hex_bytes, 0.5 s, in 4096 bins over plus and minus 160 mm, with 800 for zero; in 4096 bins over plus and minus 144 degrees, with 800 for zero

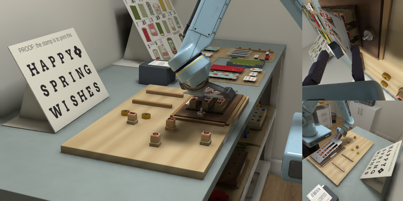R 148 369 1188, 27 65 71, -24 76 -60, 48. Camera 1287, 1 31 95, 100 -2 0

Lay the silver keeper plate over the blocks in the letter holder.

7F58718498867FF801B7A
